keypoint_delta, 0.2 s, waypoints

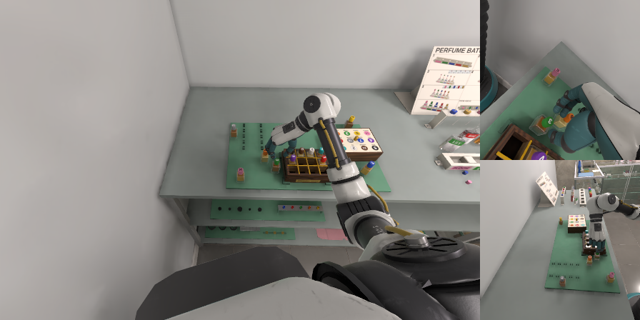R 143 565 447, 1 100 0, -100 1 -6, 27, tips 15 26 124, 23 68 126, 6 68 125, -10 40 66, -22 39 59. Base. Camera 673, 0 80 60, 100 0 0

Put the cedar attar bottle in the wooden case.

R497506498495501501505501498t500500500i500500500m500500500r500500500l500500500 B500500500
